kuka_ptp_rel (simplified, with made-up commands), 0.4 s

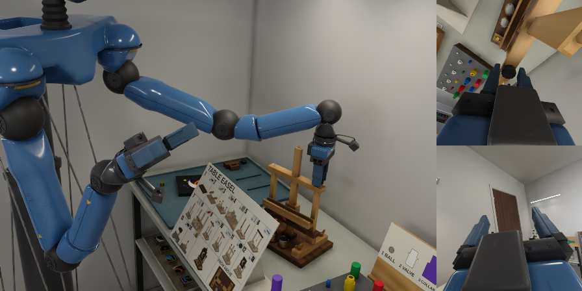R joints 8 10 144 -1 -28 0, 528 -278 612, 80 -11 59, -14 -99 0, 94. L joints 10 64 46 0 -111 162, 722 329 285, -1 0 -100, 14 99 0, 39. Torso joints 677. Base. Camera 892 -984 943, -34 85 -40, 92 38 3

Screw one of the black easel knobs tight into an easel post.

L: GRIP(0.3)
